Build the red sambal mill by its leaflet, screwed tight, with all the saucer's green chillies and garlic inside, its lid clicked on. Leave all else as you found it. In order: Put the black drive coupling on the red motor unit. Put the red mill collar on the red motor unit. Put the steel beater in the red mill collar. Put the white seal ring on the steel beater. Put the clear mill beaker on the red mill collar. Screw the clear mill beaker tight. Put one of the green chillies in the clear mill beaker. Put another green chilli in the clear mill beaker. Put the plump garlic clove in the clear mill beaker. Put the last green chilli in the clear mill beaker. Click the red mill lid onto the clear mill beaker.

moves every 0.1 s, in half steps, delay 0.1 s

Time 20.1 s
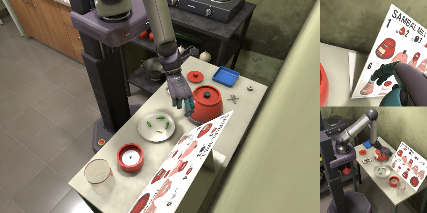C550 R522665389503600496542495410070t515504624i523589625m506589625r490541566l479539559e485529409

R375528403503474505500
R375530403503476503500
R375532403503480503500
R375532403502486501500
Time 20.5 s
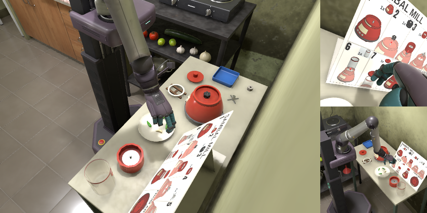C550 R505668376501600498553498415070t515504624i523589625m506589625r490541566l479539560e463533400

R377536405
R383540411
R393540419
R424530445
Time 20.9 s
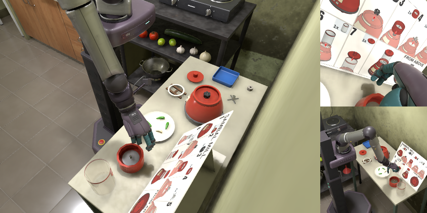C550 R484675359500600500560500420070t515504624i523589625m506589625r490541566l479539560e440541396

R457518469
R483506490
hold
hold
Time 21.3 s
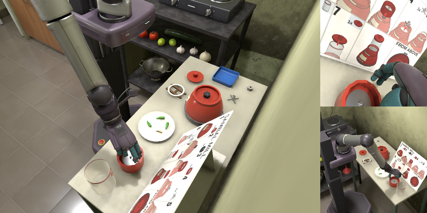C550 R475679352500600500560500420070t515504624i523589625m506589625r490541566l479539560e429547396

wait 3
R501500504
R503500505
hold
hold
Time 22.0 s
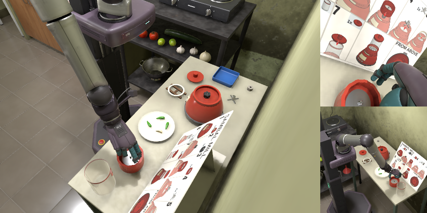C550 R475679352500600500559500420070t515504624i523589625m506589625r490541566l479539560e429547396

hold
hold
Rt500499500i500502499m500501500
Rt500489500i500513497m500508499r500499505l500500501
Rt501475495i499527491m500517497r498509529l501500515
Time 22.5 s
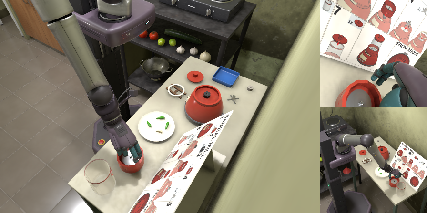C550 R475679352500600500559500420071t515503624i523590625m506589625r490540566l479539560e429547396

Rt501468488i498531487m499533488r496543547l497520540
Rt501471483i498527485m498532485r494580536l492562539
Rt499482486i499516489r496575513l489583510
Rt500493493m499511493r502551492l492563489
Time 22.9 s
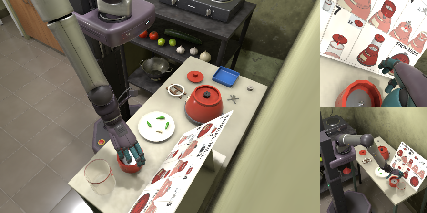C550 R475679352500600500559500420096t516468612i522625611m505623613r485596616l473575606e429547396

Rt500498497r503520491l499528483
Rt500499499r503510495l501508492
R499510502t500507507i500489510m500488510r501490509l503494506
R499532502500500502500t500512509m500488510r500489509l502494507
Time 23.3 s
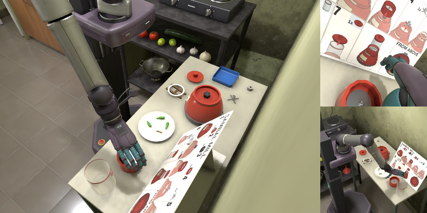C550 R475679352500600500559500420096t515464607i522629607m504630609r488630606l470622587e429547396

R499552502t500511508i500488509m500488509r500487510l502493507
R500562502t500509506i500493505m500494504r500494504l501496503
R499554502i500494504m500495503r500496503l500496503
Rt500504502
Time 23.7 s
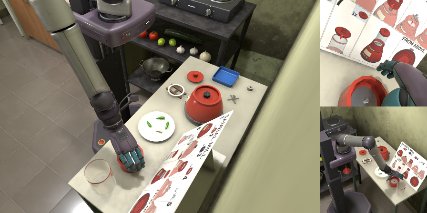C550 R475687352500600500559500420096t515477617i521616618m504616620r488616617l472613596e430552393

R499516502t500502501i500498501m500499500
Rt500498498i500496502m500497501
Rt500495497i500499500m500500501
Rt500501500m500501500
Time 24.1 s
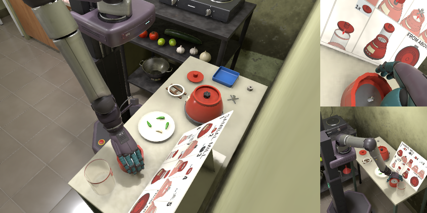C550 R475690352500600500559500420096t515479618i521612621m504613621r488614618l471611597e431556391

Rt500508503i500497501m500499500
Rt500504502i500497502m500494503r500494503l500494504
R500500502t500502501m500495503
Rt500500501i500497502m500496503r500494503l500495504
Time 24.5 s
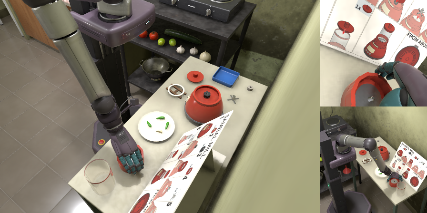C550 R475690352500600500559500420096t515483619i521609622m504610623r488611619l471608599e431556391

Rt500503502i500496502m500495501r500495502l501497503
Rt500504502i500496502m500495501r500495501
Rt500504503i500496502m500495501r500495500l501497502
Rt500504502i500501500m500494501r500495500l500498501
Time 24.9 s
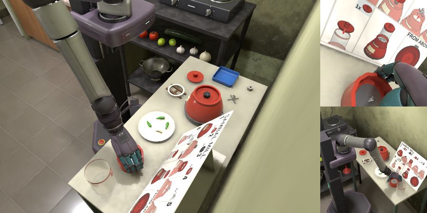C550 R475690352500600500559500420096t515485621i521606624m504605625r488605622l472604603e431556391

Rm500495500r500495500
Rt500501500m500496500r500495500
Rt500508502i499495502m500499500r500498500l500497502
Rt500524505i499487504m500494501
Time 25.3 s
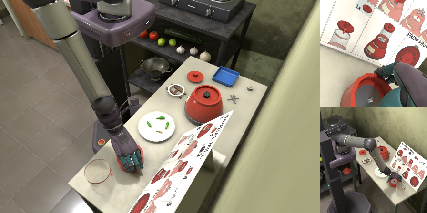C550 R475690352500600500559500420096t515487622i521607624m504601625r488598622l472602603e431556391

Rt501540504i499479505m500490501
Rt501542502i499478504m500487500
Rt501545502i499475504m500483499r500497500l500497501
Rm500482499r500496500
Rt500542502r500493501l500498501
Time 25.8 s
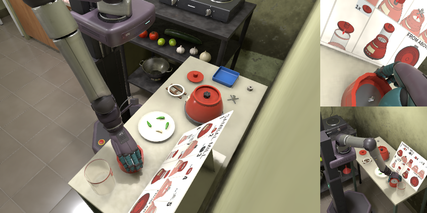C550 R475690352500600500559500420096t515492624i521603625m504602625r488599622l472598606e431556391

hold
hold
R504470507
R514440515
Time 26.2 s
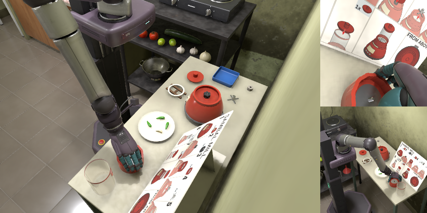C550 R475690352499600500559501420096t515491624i521602625m503601625r487597622l472596606e431556391

R537410532
R560400551e558400535
R583406568e585400537
R596416579e604408538
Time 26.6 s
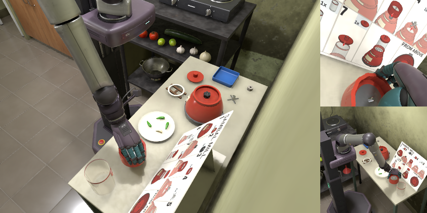C550 R479679355500600500559500420096t515491624i521602625m503601625r487597622l472596607e435545394

R604428588
R607436591502500501500
R610444594t499544502i499479504m502482500
R612450594
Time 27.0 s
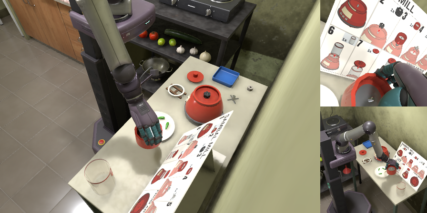C550 R495667368500600500559500420096t515491624i521602625m503601625r487597622l472596607e452532400

R614456595
R614460595
R615462597
R615466597
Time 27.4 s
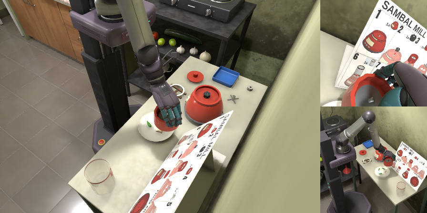C550 R510661380499600501559501420096t514490624i522603625m504601626r487597622l472596607e472523410

R617472597
R617476599502498501500
R617482599e593490594
R617490597
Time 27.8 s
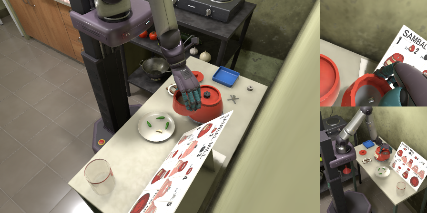C550 R530656396499600501559502420096t514490624i522603625m504601626r487597622l472596607e490519424

R609508590
R594524580
R563524556
R534516531
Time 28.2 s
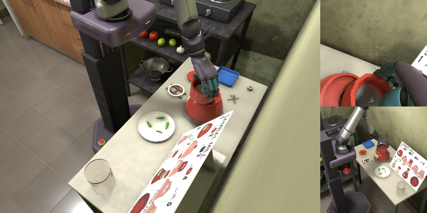C550 R548656411498600502560503420096t514490624i522603625m504601626r487597622l472596607e504520436

Rt500543503
hold
hold
Rt501544503i498479504
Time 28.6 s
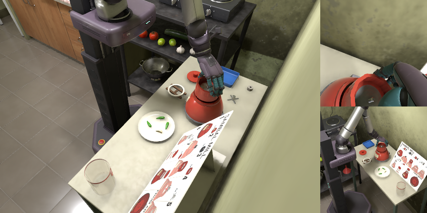C550 R553658414498600502560503420096t514489623i522602625m504600626r487597622l472596607e508522439

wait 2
R495498497
R493498498
hold
R495498497
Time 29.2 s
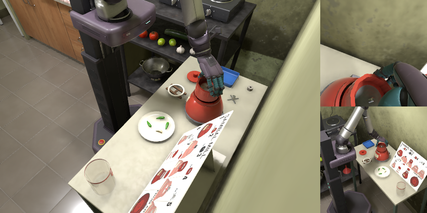C550 R552658414498600502560503420096t514489623i522603625m504600626r487597622l472596607e508522438

hold
R498498499
Rt502544503
Ri497480504
R498500500500502498500
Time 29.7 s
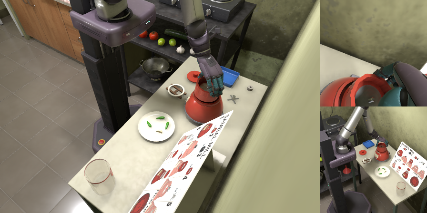C550 R552658414498600502560503420096t514489623i522603625m504600626r487597622l472596607e508522438

R498502500501502496500
R498504500500500492500
R500506500500500490500
R500506500
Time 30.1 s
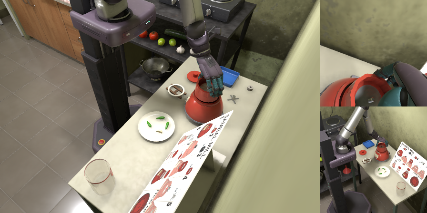C550 R553659414501600502560501420096t515489623i521603625m504600626r487597622l472596607e507523437

R500510500500500494500
R499512502
R498514500
R498514500
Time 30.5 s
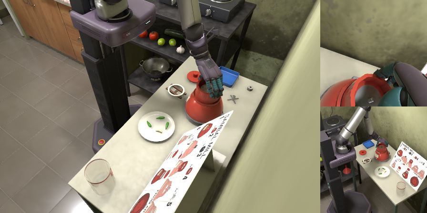C550 R553661414504600502560499420096t515489623i521603625m504600626r487597622l472596607e507524433

R498514500
R498512500
hold
R498498500
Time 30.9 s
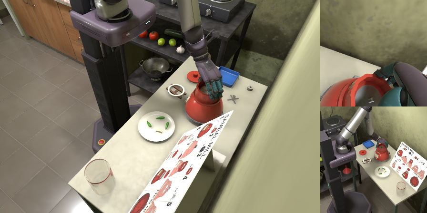C550 R553663414504600502560499420096t515489623i521603625m503600626r487597622l472596607e509526432

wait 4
Rt500543503
R496500501500502498500
R498504500500514498500
R498508499500530500500
